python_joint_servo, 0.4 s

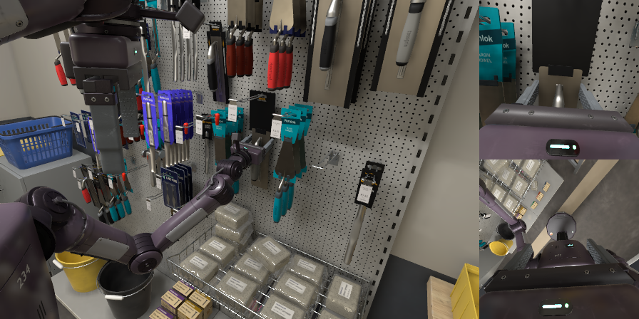R joints 170 9 -122 70 33 115 -92, 308 17 538, 0 0 -100, 0 -100 0, 110. L joints 37 18 10 90 30 -24 -11, 668 567 342, 69 69 23, 71 -71 0, 76. Torso joints 704. Camera 378 -315 657, 22 89 -40, 98 -21 5
right.servo_j([2.961, 0.152, -2.138, 1.225, 0.581, 2.011, -1.613])
right.gripper.move(0.110)
left.servo_j([0.639, 0.315, 0.177, 1.563, 0.524, -0.427, -0.194])
left.gripper.move(0.076)
torso.move(0.704)

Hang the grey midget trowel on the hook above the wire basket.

right.servo_j([2.962, 0.154, -2.138, 1.227, 0.581, 2.010, -1.613])
left.servo_j([0.614, 0.307, 0.166, 1.617, 0.553, -0.442, -0.220])
left.gripper.move(0.066)
